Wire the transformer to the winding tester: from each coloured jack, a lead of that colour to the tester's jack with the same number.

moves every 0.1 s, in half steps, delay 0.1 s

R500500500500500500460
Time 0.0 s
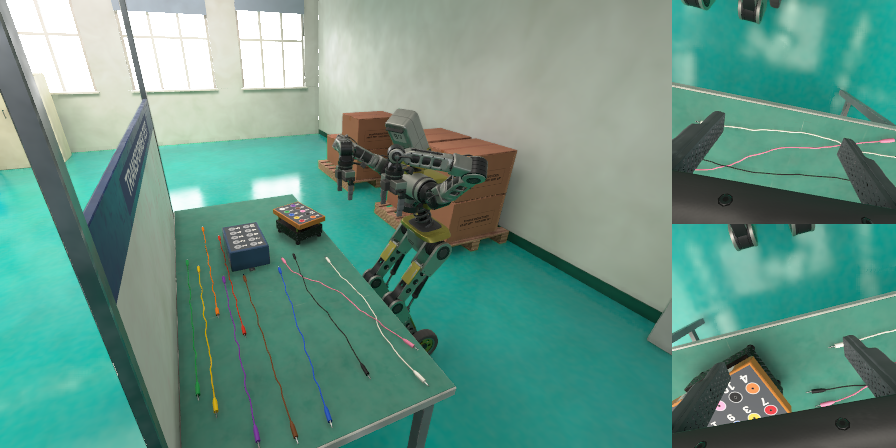C527 R512649616500600500538500408110e509606687 L555635546500600500538500408110e626593541

R506500487491504495460
R515498465479508487460
R526488440466518472460
R535476419454528459460
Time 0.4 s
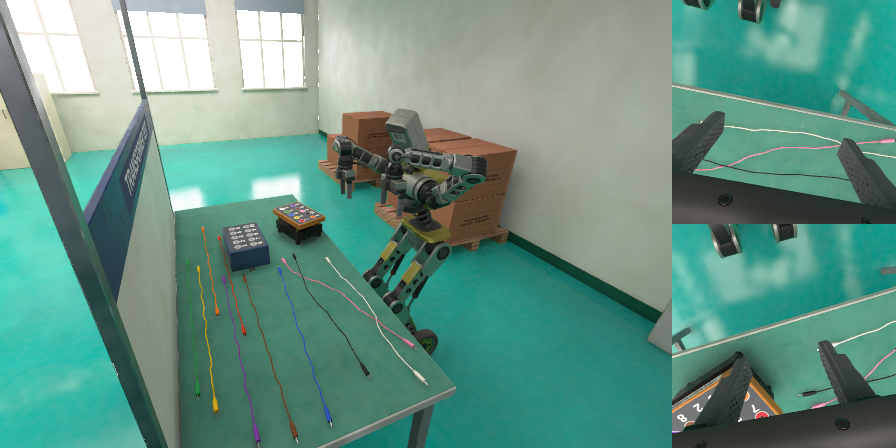C527 R515649611507599490534488407052e509608687 L555635546500600500538500408110e626593541

R539460411450534451487
R536446417453538448500
R529434425457540446500e488526511
R520426429461540444500e491522508
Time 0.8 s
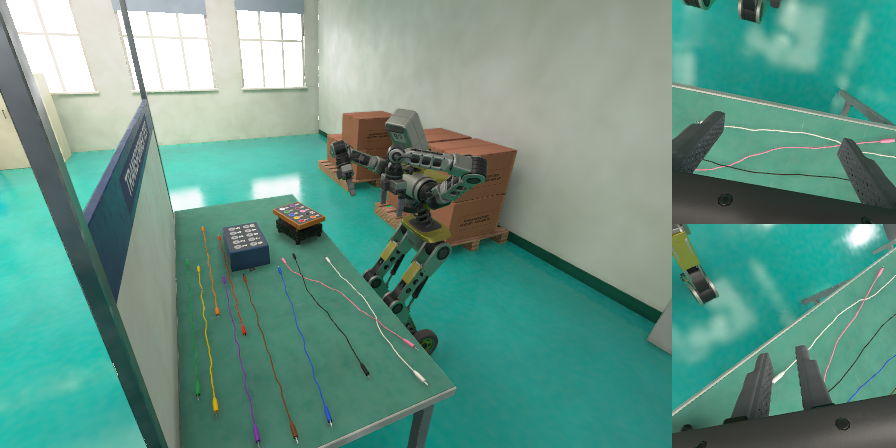C527 R522639593532582452498450413024e505615688 L555635546500600500538500408110e626593541

R508420437467542441500e492520506
R498420445471540439500
R489420453474540442500
R482424457477538442500
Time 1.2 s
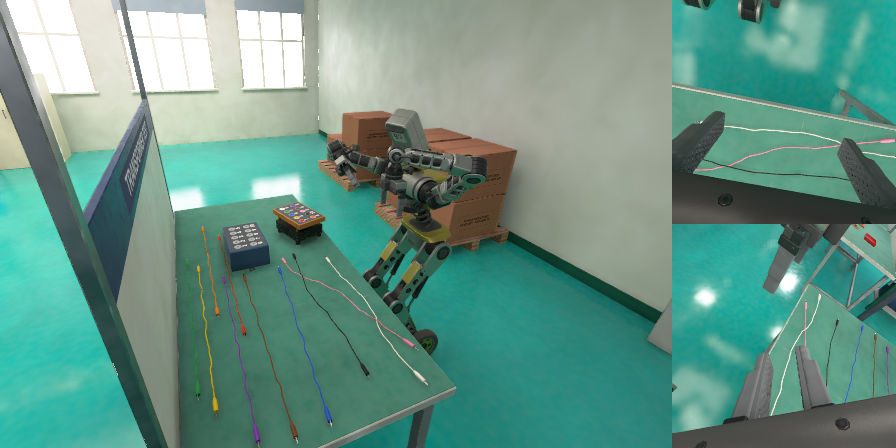C527 R523622580542550425450443434024e503619689 L555635546500600500538500408110e626593541

R469422462479540439500
R457420464480542432500
R449426470483542432500
R445442478486538437500
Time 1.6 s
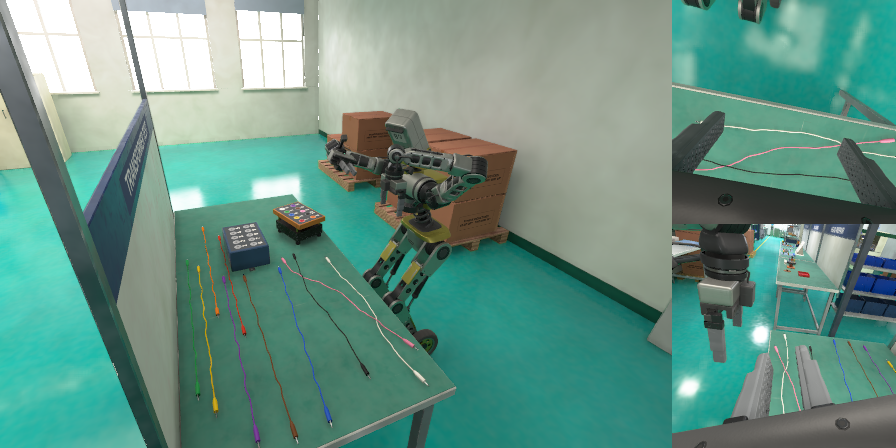C527 R516605572533519408413469462024e503621690 L555635546500600500538500408110e626593541

R428454484487540446500
R404462487487550451500
R391474494490556467500
R390484501492556488500
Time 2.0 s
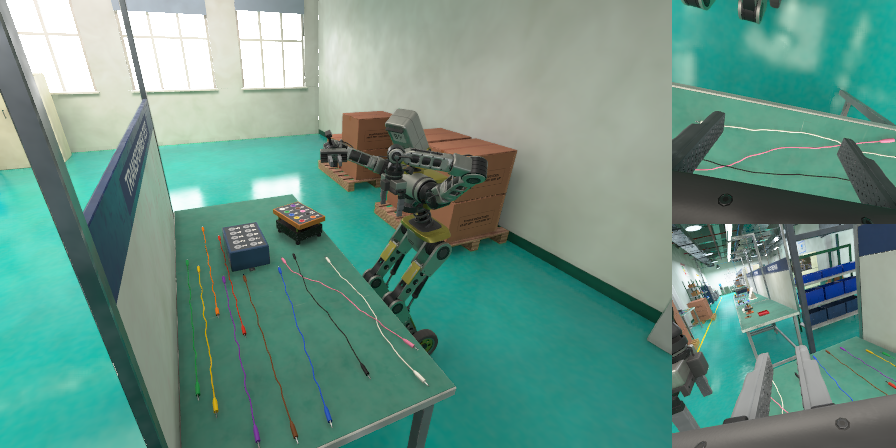C527 R499596569505502400400504495024e505615692 L555635546500600500538500408110e626593541

R391490508494556500500
R392490519494558500500e590386473
R391490532494560495500e599400454
R398504540490560472500e600422442
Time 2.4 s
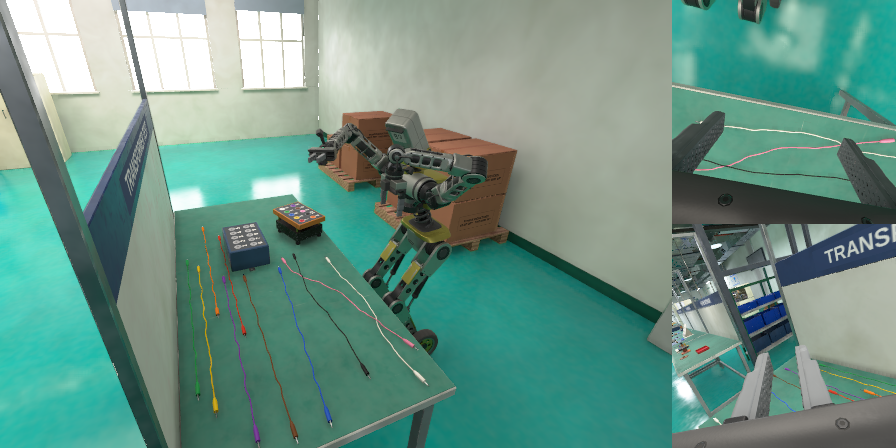C527 R479594570470498405405508529024e518593691 L555635546500600500538500408110e626593541

R415520542484554449500
R440532538484542446500e564470452
R463532529489532455500e532486473
R474536523492526461500e513496485
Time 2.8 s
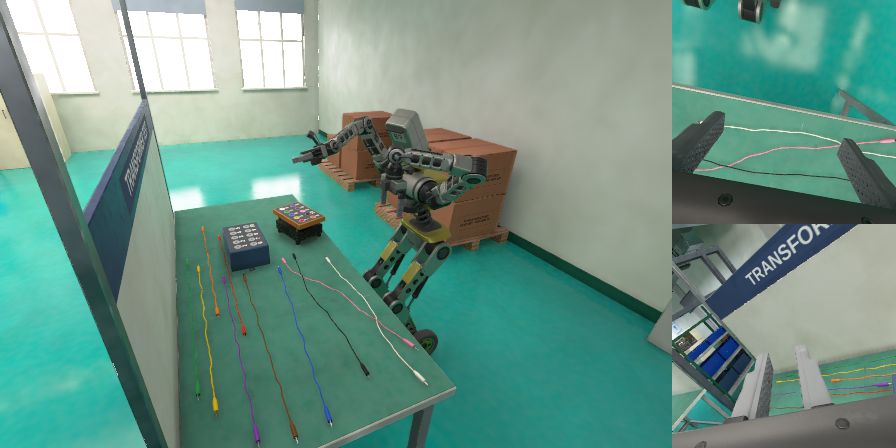C527 R460598579436505424432541561024e535582680 L555635546500600500538500408110e626593541

R481538521492524464500e506498490
R486542522492524464500e507500493
R489544525493524462500e504500493
R493552529495528458500e490506502
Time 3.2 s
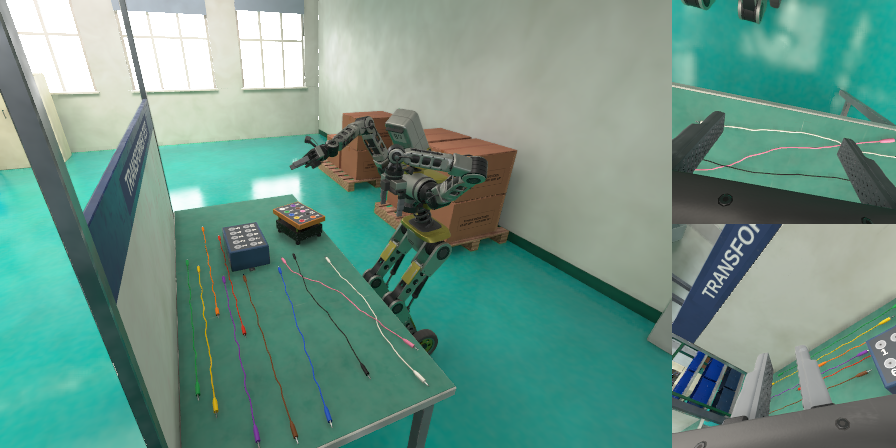C527 R456606584426520435457559568024e536581678 L555635546500600500538500408110e626593541

R499568537495538448500e467516516
R510586546499544441500e449528524
R526590552503546439500e445536523
R545590558509548439500e451536513
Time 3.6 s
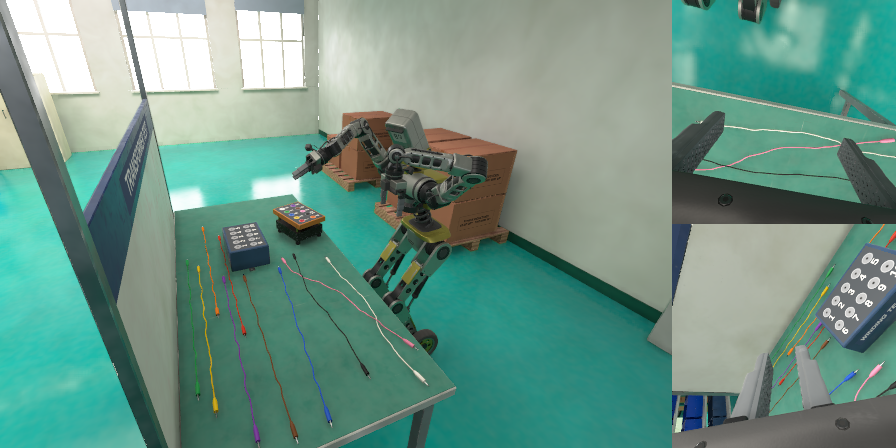C527 R456619591423544453495569572024e530584681 L555635546500600500538500408110e626593541

R564588567516552440500e473524497
R581578572525552442500e495510485
R592562574531548447500e507500477
R600542578538544454500e515496474
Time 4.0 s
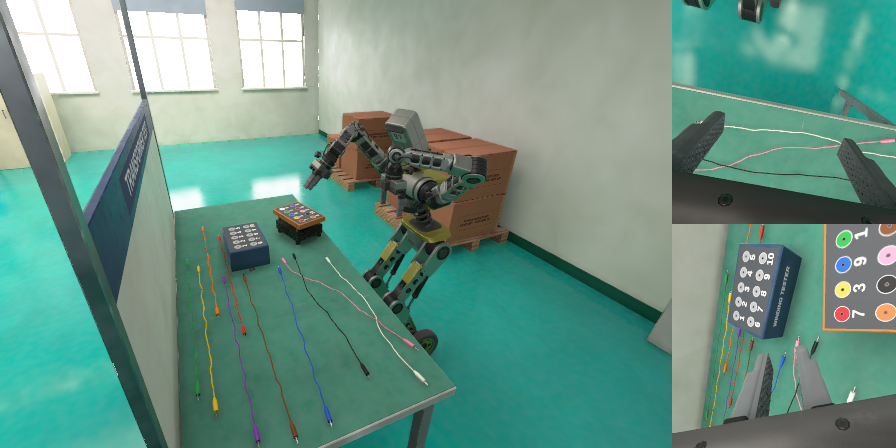C527 R472638607443581491555546570024e524589681 L555635546500600500538500408110e626593541

R604524582546540460500e521494470
R594506575546534469500e520494472
R569492558538524478500e516494476
R542490537526516489500
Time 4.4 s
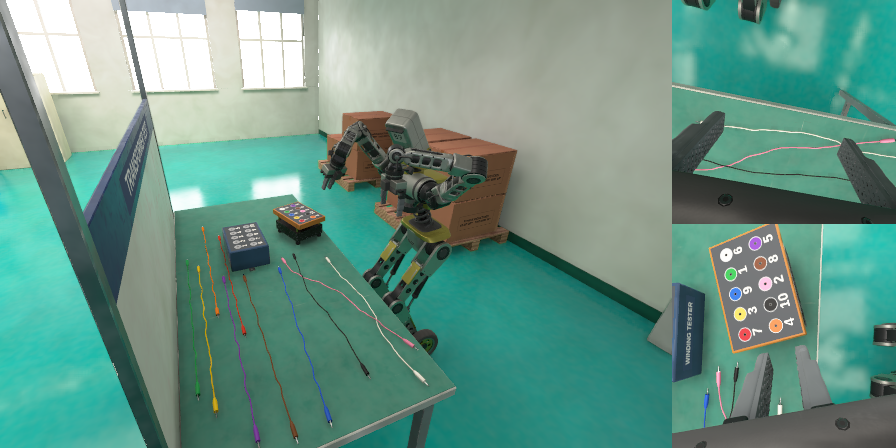C527 R492643623469590529579508560024e528588677 L555635546500600500538500408110e626593541

R517494517512508495500
hold
hold
hold
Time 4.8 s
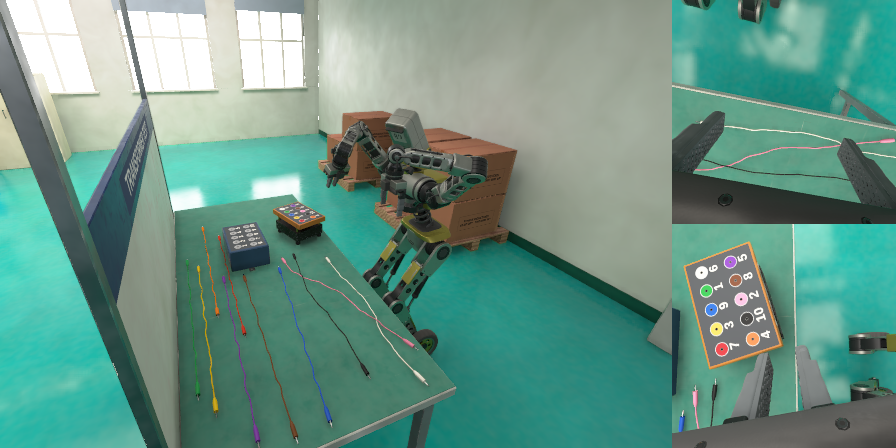C527 R496641626474589538582500557024e529588675 L555635546500600500538500408110e626593541

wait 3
L500498494500500503500
L502496486500500506500
L503494479499500507500e517506499
L504494471499500510500e520504502
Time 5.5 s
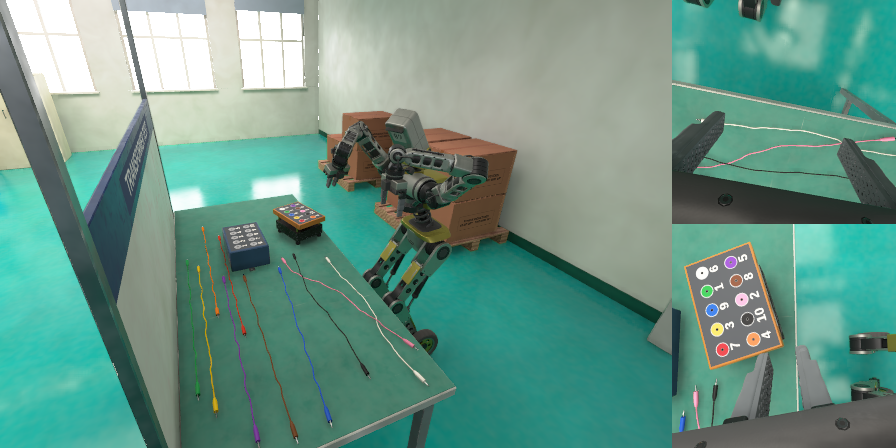C527 R495642626474589538582500557024e529588674 L555635545498600500538501408110e627593541

L504492466499502513500e525510498
L506490457498502514500e529516494
L508490449498502517500e532518494
L511490443497502519500e537522495
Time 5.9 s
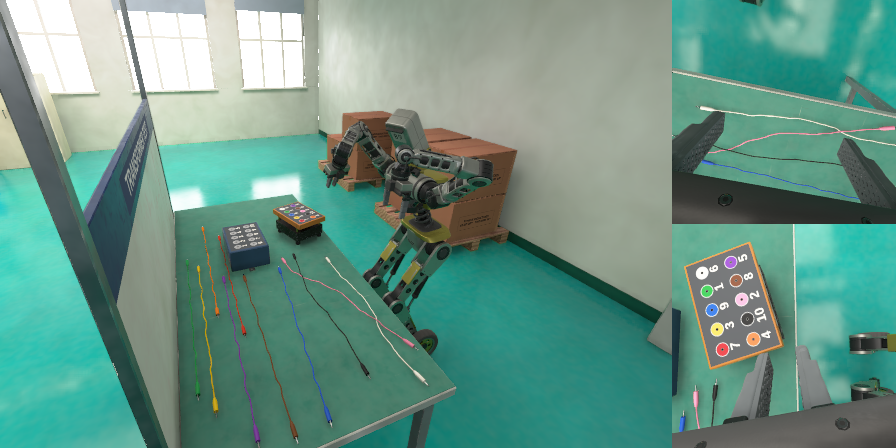C527 R496642626474589538582500557024e529588674 L556633538489599499537503407110e632596540

L512492438496504520500e538526493
L515494435496504523500e539532492
L517498430496506523500e541536490
L518502425493506523500e536542489
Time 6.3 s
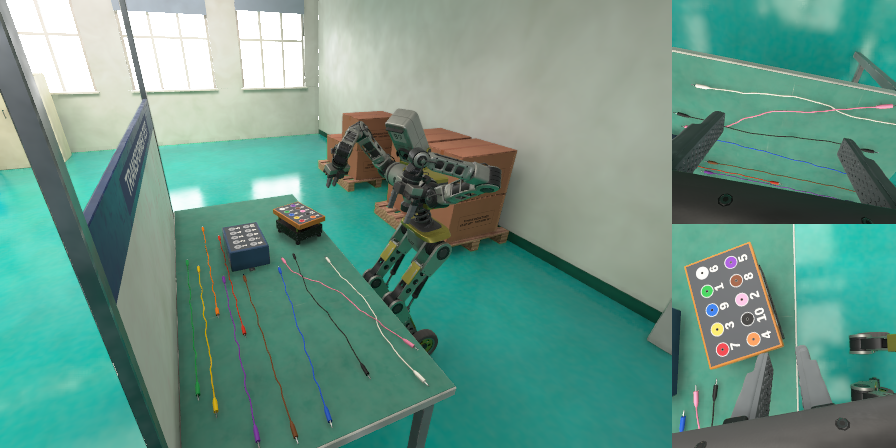C527 R495641626474589538582500557024e529588674 L559631525474597498534507406110e640601539

L518506422490508523500e535546488
L518512422489510522500e530550487
L515518423489510522500e526554486
L508526424486512522500e519556485
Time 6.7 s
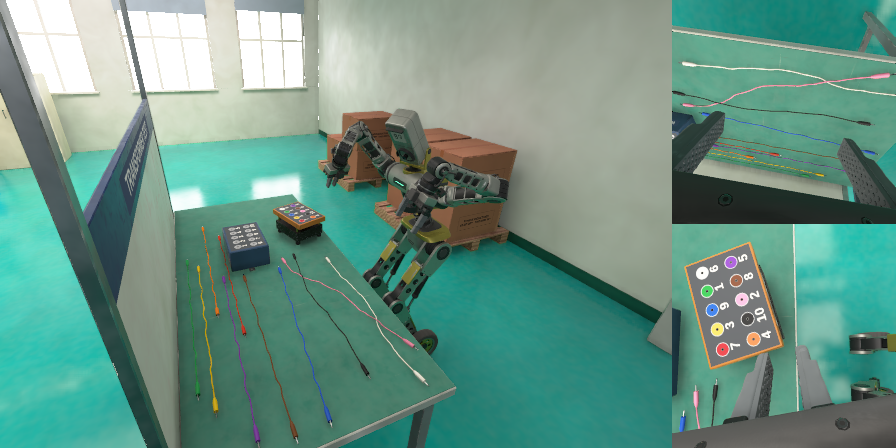C527 R496641626474589538582500557024e529588674 L563633508458590494527507404110e648611536

L501532426484514521500
L496536429481516518500
L486540434478520515500e497562482
L477542442477522514500e485558478
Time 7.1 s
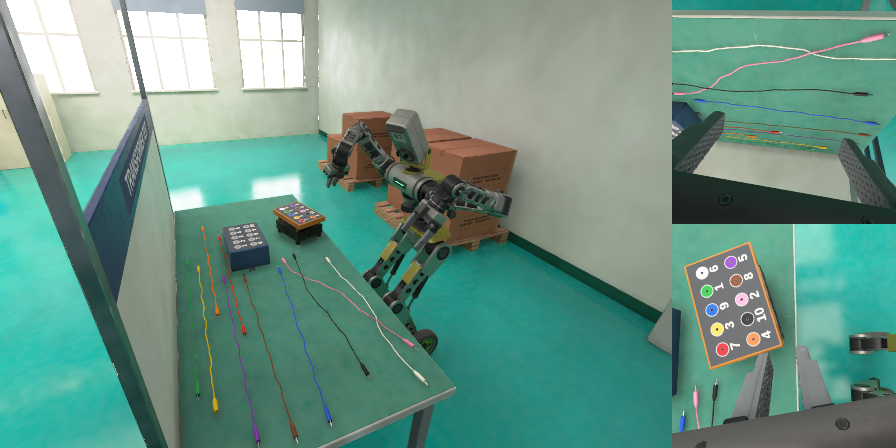C527 R496642626474589538582500557024e529588674 L563639492443582490516499401110e651624532

L463542448474524511500e475554477
L452538455469526510500e470552476
L441532461466528508500e462544480
L432526469462528507500
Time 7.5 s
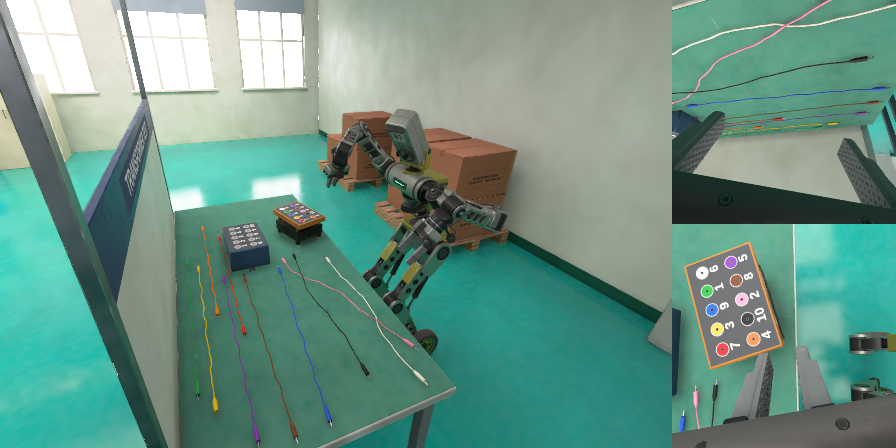C527 R496642626474589538582500557024e529588675 L558647482435575487501484401110e646636528

L422520476459530504500e449530482
Re499498499 L417508482456532501500e442518484
Re500502500 L413494487452532500500e440506484
Re500506500 L406482491445534496500e437496487
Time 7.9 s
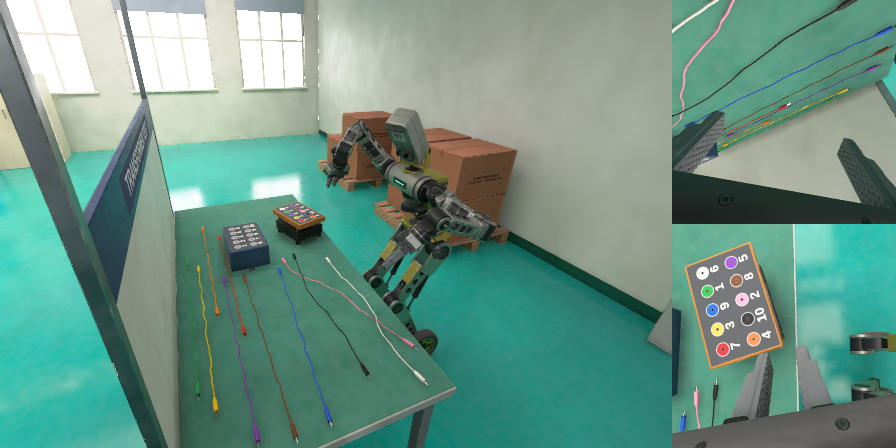C527 R495641626474589538582500557024e529587674 L540653476428567482478454414110e635642524

Re499504499 L411478498446532492500e434486490
L424480502448530486500e440480495
L436488502450528477500e442470499
L453500501456526469500e449468503
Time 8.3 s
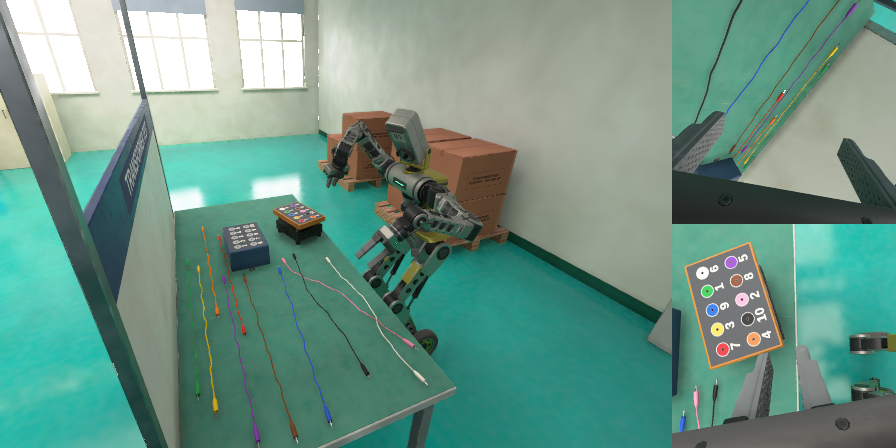C527 R495641626474589538582500557024e529588675 L522648475427563475457428445110e621640521

L477510496464520463500e453464504
L498518493471516458500e462462507
L516520488477510453500e465462509
L532520485480506450500e468464509
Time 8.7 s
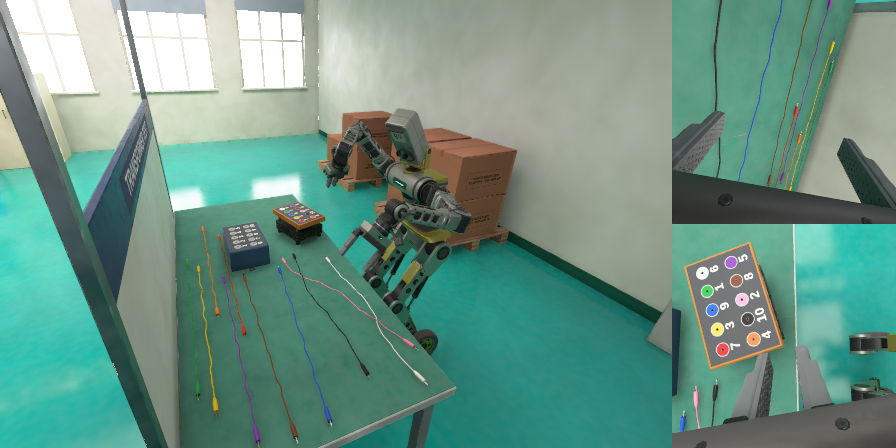C527 R495641626474589538582500557024e529588675 L516650474440573467431432475110e611632522

L542514483484504451500e472464510
L550504480487500454500e478464513
L554494478487498457500e481466512
L554486481489496461500e484468512
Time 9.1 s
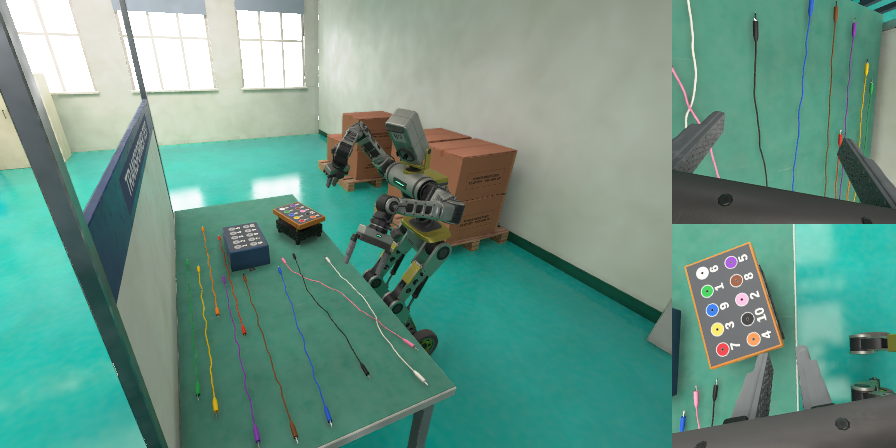C527 R496641626474589538582500557024e529588675 L524653470467585459411458485110e605625524

L553480483491494465500e484470512
L551476484491494468500e489472512
L549474487493494472500e492474512
L545474489494494476500e494476510
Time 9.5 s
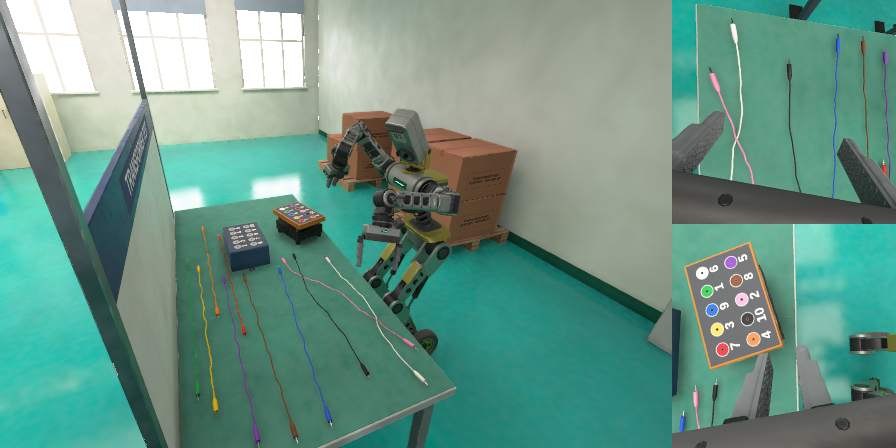C527 R495641626474589538582500557024e529588675 L536649467492587451403482484110e602618527

L538474491496494480500e494480510
L532478491495494485500e496484507
L525482496495496488500
L518486497498498490500
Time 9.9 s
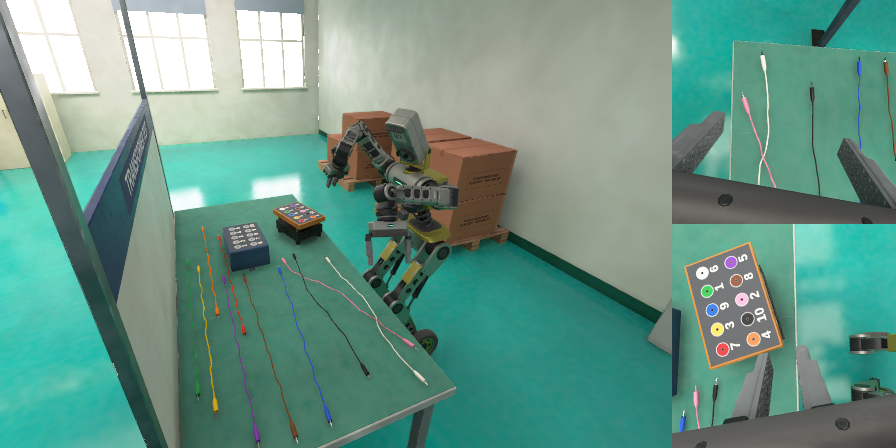C527 R496642626474589538582500557024e529588675 L544643464507585448402496480110e600614529

L510492498500498494500
hold
hold
hold
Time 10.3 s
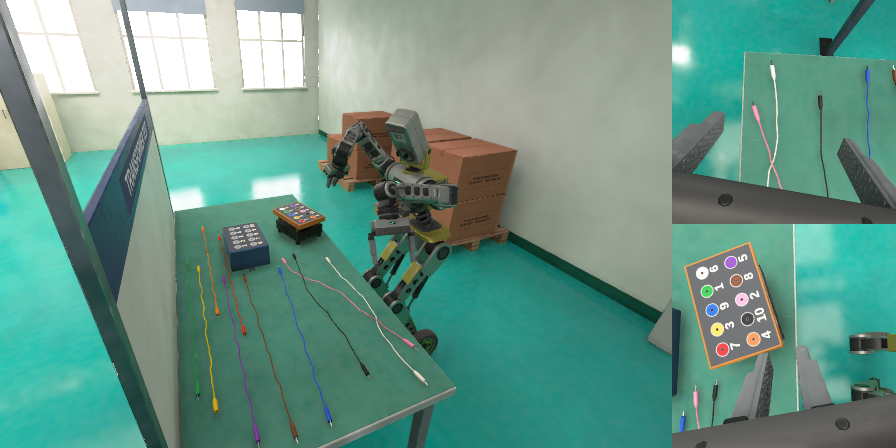C527 R496641626474589538582500557024e529588675 L547641464512584447402500479110e600613529

hold
B505500507
B515500519
L501502499 B526501534
B536502548
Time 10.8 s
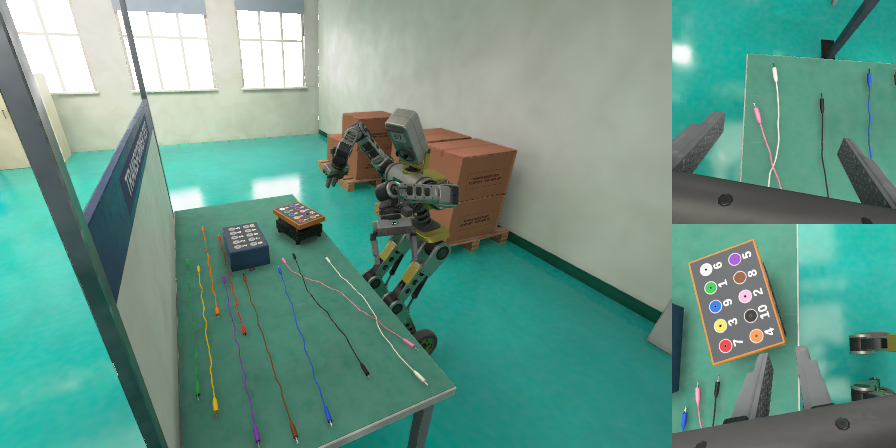C527 R494641623473589537581500559024e526588672 L549641462513584447403500476110e601613528

R500502497 L503502497 B545502559
B551503567
B555503572
R500500497 L502502499 B556504574
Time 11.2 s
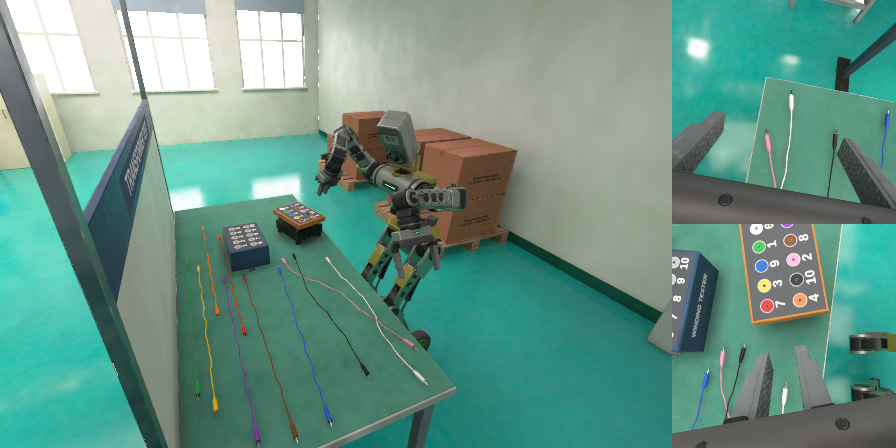C527 R484642596467589532570500571024e508588650 L566641447521584450408500461110e606613521

B555504573
B551504568
B545503561
B538502550
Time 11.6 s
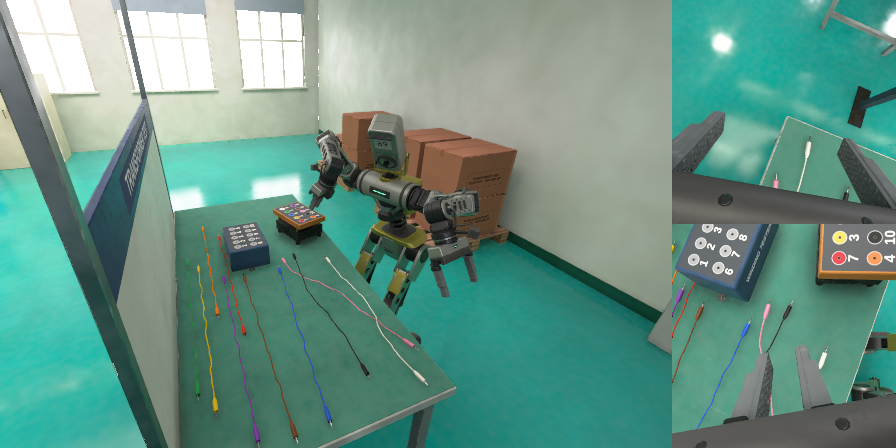C527 R479642559461589525553500585024e490588617 L590642431531584456419500442110e614613512

B528501538
L498498501 B517500523
R499498504 B507500508
L496496501 B504500492
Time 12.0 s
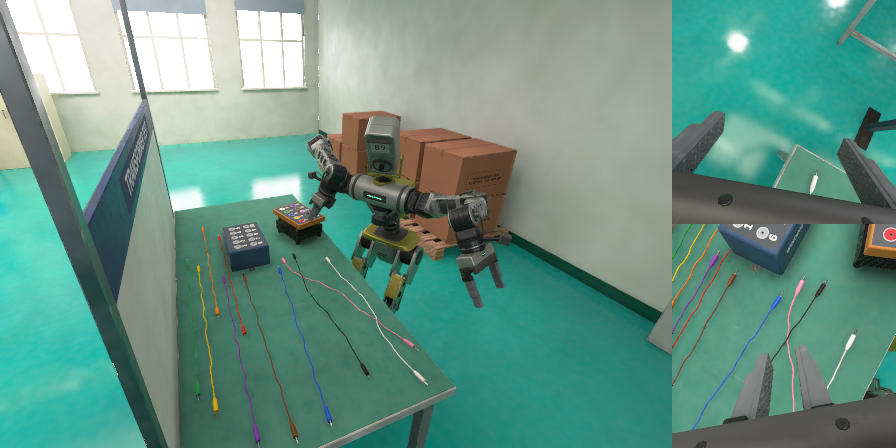C527 R479642539458589520543500590024e483588598 L605642425536584460426500432110e618613508

L496498501 B507500476
B513499461
R496502499 L495502498 B518499449
L495500498 B522499439
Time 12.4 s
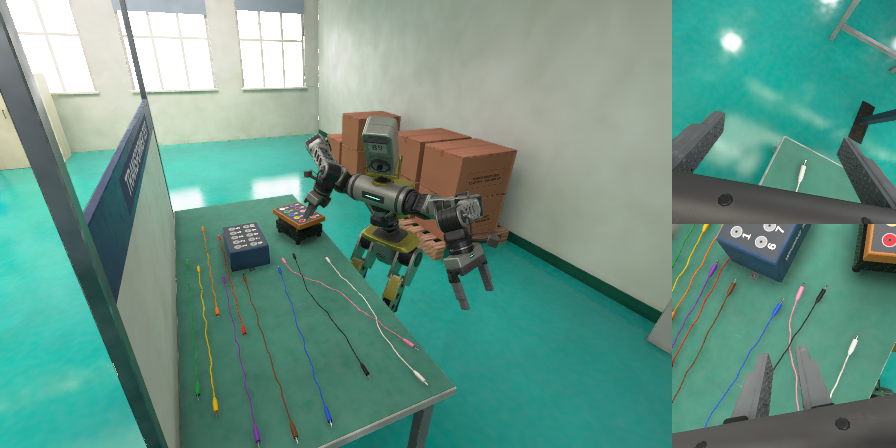C527 R474641542459589522547500588024e480588601 L595641422535584459423500436110e609613503

L496500500 B525499431
R498500501 B526498427
B526498427
L498498501 B525498431
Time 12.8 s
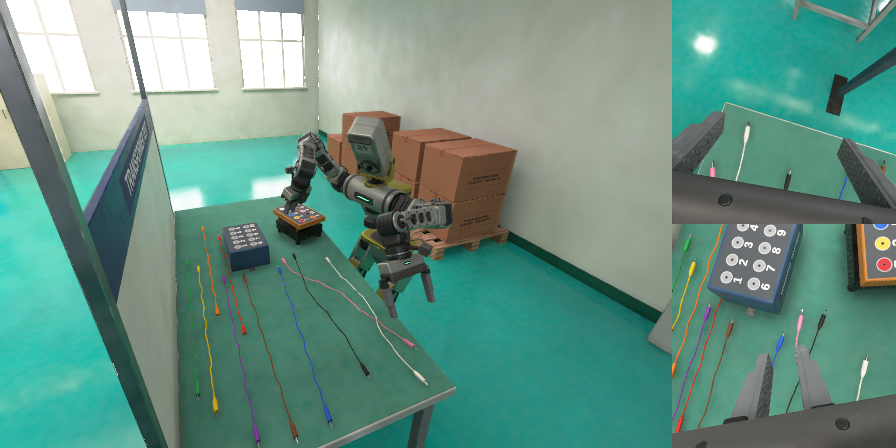C527 R452641554465589530565500576024e471588610 L544642411525584452411500454110e578613488

B522499438
B518499448
R503500500 L504498502 B514500460
L506498500 B509500474
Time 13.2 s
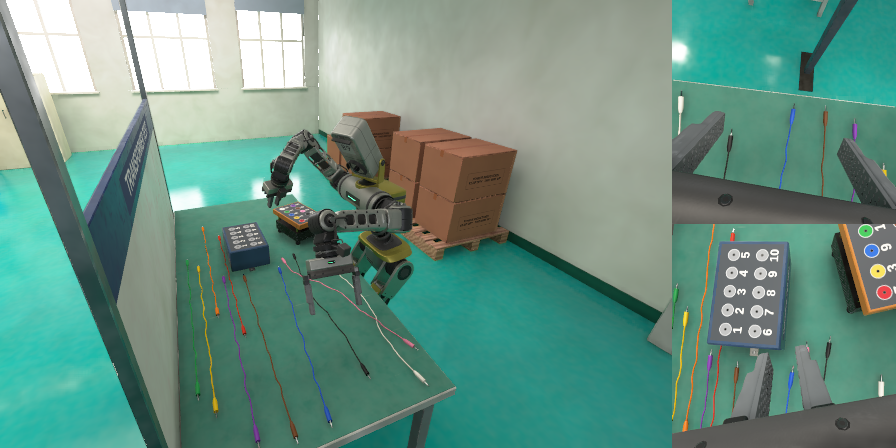C527 R435642569471589536578500563024e465588620 L498642411516584449404501471110e547613480

R503500497 B504500489
L506500497
hold
hold
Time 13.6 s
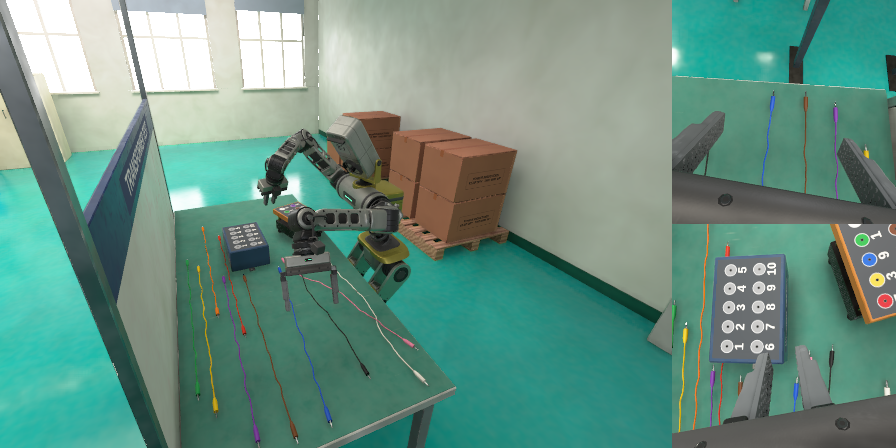C527 R432642573473589537581500559024e464588622 L488641412514584448403500476110e539613479

hold
E498500
E483501
E456503
E422506
